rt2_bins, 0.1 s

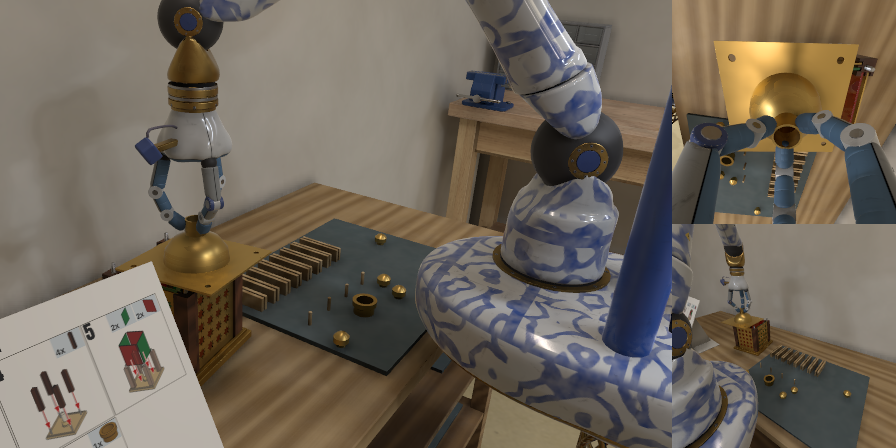R 463 283 229, 0 0 -100, 93 -36 0, 21, tips 0 -16 145, 18 10 146, -16 10 146. Base. Camera -58 820 542, 46 -80 -39, -85 -52 6

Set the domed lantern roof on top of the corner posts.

0 134 127 128 128 126 128 244 128 128 128 128 128 128 128 128 128 128 128 128
